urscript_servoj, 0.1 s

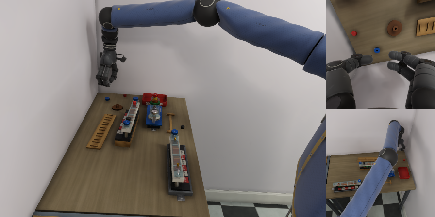R joints 105 10 -138 39 -67 43 21, 1081 -264 104, 4 2 -100, -20 98 1, 36, tips 0 -30 159, 15 28 160, -15 28 160. Torso joints 592. Base. Camera 265 726 611, 40 -80 -45, -87 -48 8
servoj([1.8304, 0.1756, -2.4032, 0.6746, -1.1775, 0.7551, 0.3625])
rq_move(195)
set_thumb([0.000, -0.030, 0.159])
set_index([0.015, 0.028, 0.160])
set_middle([-0.015, 0.028, 0.160])
set_torso([0.592])
set_base([0.000, 0.000, 0.0000])

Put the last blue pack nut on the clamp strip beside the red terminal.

servoj([1.7536, 0.1063, -2.5066, 0.5067, -1.1329, 0.8561, 0.3383])
rq_move(194)
set_index([0.015, 0.029, 0.160])
set_base([0.000, 0.000, -0.0007])
